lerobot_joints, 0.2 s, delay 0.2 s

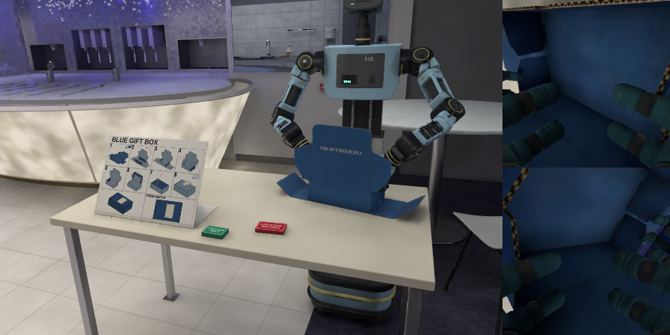R joints 12 24 -25 96 60 -64 -78, 484 -67 90, 26 67 -69, -23 74 64, 37, tips 19 -26 111, 19 27 111, -19 26 111, -19 -26 111. L joints 42 28 -53 69 91 -74 -83, 485 70 80, -17 -65 -74, 18 72 -67, 36, tips 19 26 111, 19 -26 110, -19 -26 110, -19 26 110. Torso joints 768. Base. Camera 1901 186 612, -88 -35 -32, -35 94 -4
{"right_j1.pos": 11.8, "right_j2.pos": 23.9, "right_j3.pos": -25.0, "right_j4.pos": 96.3, "right_j5.pos": 60.3, "right_j6.pos": -63.9, "right_j7.pos": -77.9, "right_grip.pos": 33, "right_thumb_x.pos": 18.6, "right_thumb_y.pos": -26.2, "right_thumb_z.pos": 110.5, "right_index_x.pos": 18.6, "right_index_y.pos": 26.5, "right_index_z.pos": 111.1, "right_middle_x.pos": -18.6, "right_middle_y.pos": 26.0, "right_middle_z.pos": 110.5, "right_ring_x.pos": -18.6, "right_ring_y.pos": -26.5, "right_ring_z.pos": 110.8, "left_j1.pos": 42.0, "left_j2.pos": 27.7, "left_j3.pos": -53.4, "left_j4.pos": 68.5, "left_j5.pos": 91.0, "left_j6.pos": -74.2, "left_j7.pos": -83.2, "left_grip.pos": 33, "left_thumb_x.pos": 18.5, "left_thumb_y.pos": 26.5, "left_thumb_z.pos": 110.7, "left_index_x.pos": 18.6, "left_index_y.pos": -26.1, "left_index_z.pos": 110.4, "left_middle_x.pos": -18.6, "left_middle_y.pos": -26.1, "left_middle_z.pos": 110.5, "left_ring_x.pos": -18.6, "left_ring_y.pos": 26.0, "left_ring_z.pos": 110.3, "t1.pos": 768.2, "forward.pos": 0.0, "left.pos": 0.0, "turn_left.pos": 0.0}

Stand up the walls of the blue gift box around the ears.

{"right_j1.pos": 12.4, "right_j2.pos": 22.5, "right_j3.pos": -25.9, "right_j4.pos": 95.8, "right_j5.pos": 59.8, "right_j6.pos": -63.6, "right_j7.pos": -77.2, "right_grip.pos": 34, "right_thumb_x.pos": 18.6, "right_thumb_y.pos": -31.7, "right_thumb_z.pos": 112.0, "right_index_x.pos": 18.6, "right_index_y.pos": 26.6, "right_index_z.pos": 111.1, "right_middle_x.pos": -18.6, "right_middle_y.pos": 25.9, "right_middle_z.pos": 110.4, "right_ring_x.pos": -18.6, "right_ring_y.pos": -26.8, "right_ring_z.pos": 110.6, "left_j1.pos": 41.2, "left_j2.pos": 26.6, "left_j3.pos": -53.1, "left_j4.pos": 65.8, "left_j5.pos": 91.8, "left_j6.pos": -73.6, "left_j7.pos": -86.1, "left_grip.pos": 35, "left_thumb_x.pos": 18.6, "left_thumb_y.pos": 31.1, "left_thumb_z.pos": 112.4, "left_index_x.pos": 18.6, "left_index_y.pos": -26.8, "left_index_z.pos": 110.3, "left_middle_x.pos": -18.6, "left_middle_y.pos": -25.8, "left_middle_z.pos": 110.7, "left_ring_x.pos": -18.6, "left_ring_y.pos": 27.0, "left_ring_z.pos": 110.7, "t1.pos": 767.2, "forward.pos": 0.0, "left.pos": 0.1, "turn_left.pos": 0.0}
